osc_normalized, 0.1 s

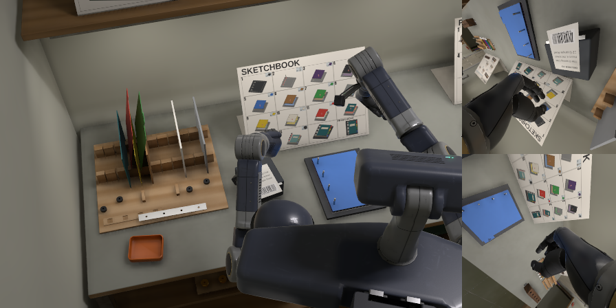R 621 19 290, -10 -65 -75, 73 47 -50, 9, tips 15 30 124, 15 64 126, 6 44 74, -10 40 66, -21 39 60. L 543 360 198, 74 51 -43, -23 80 55, 11, tips 15 -33 124, 24 -60 125, 6 -60 125, -10 -40 66, -22 -39 59. Base. Camera -494 141 1422, 61 18 -77, 23 -97 -4

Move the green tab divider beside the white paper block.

[0.000, 0.000, 0.000, 0.000, 0.000, 0.000, 0.81, 0.000, 0.000, 0.000, 0.000, 0.000, 0.000, 0.000, 0.000, 0.000, 0.000, 0.000, 0.000, 0.000, 0.000, 0.000, -0.037, 0.143, 0.025, -0.039, -0.025, 0.011, 0.76, 0.000, 0.000, 0.000, 0.000, 0.000, 0.000, 0.000, 0.000, 0.000, 0.000, 0.000, 0.000, 0.000, 0.000, 0.000, 0.000, 0.000, 0.000]
